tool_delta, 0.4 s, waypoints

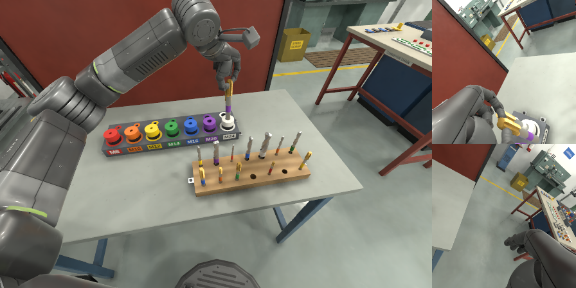R 555 175 138, 0 100 0, 18 0 98, 96, tips 15 -12 123, 21 106 124, 4 106 125, -13 107 122, -28 104 102. L 33 277 468, 2 100 3, -50 4 -87, 6, tips 19 -32 107, 20 -60 109, 6 -45 62, -10 -43 56, -22 -42 51. Base. Head 11 46. Camera 529, -1 75 66, 100 1 0

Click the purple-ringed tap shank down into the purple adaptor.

R500500500 L423491531501499496494t501485492i501516490m500500500r500500500l500500500
